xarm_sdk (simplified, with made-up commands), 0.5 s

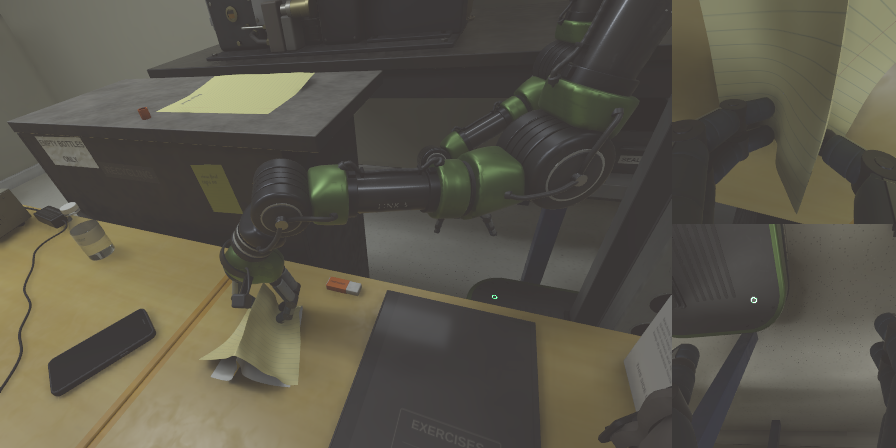R 275 -69 587, -11 -8 -99, 99 -5 -10, 126, tips 0 -75 146, 12 74 147, -12 74 147. L 541 464 779, -1 -1 -100, 96 29 -1, 11, tips 0 13 142, 12 -15 145, -12 -14 145. Camera 252 729 1219, 38 -70 -60, -91 -38 -13
right.set_servo_cartesian([274.7, -68.5, 587.3, -174.1, 4.7, 87.5])
right.set_gripper_position(850)
right.move_thumb(0.0, -74.8, 145.6)
right.move_index(11.5, 73.6, 146.7)
right.move_middle(-11.5, 73.6, 146.7)
left.set_servo_cartesian([541.2, 463.5, 778.6, -179.6, 0.2, 106.6])
left.set_gripper_position(74)
left.move_thumb(0.0, 13.4, 142.3)
left.move_index(11.5, -15.3, 144.6)
left.move_middle(-11.5, -14.1, 144.8)

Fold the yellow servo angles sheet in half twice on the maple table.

right.set_servo_cartesian([274.5, -68.6, 587.3, -174.1, 4.7, 87.5])
left.set_servo_cartesian([541.2, 463.4, 784.1, -179.6, 0.2, 106.6])
left.set_gripper_position(2)
left.move_thumb(0.0, 8.5, 141.5)
left.move_index(11.5, -10.2, 144.0)
left.move_middle(-11.5, -9.1, 143.9)
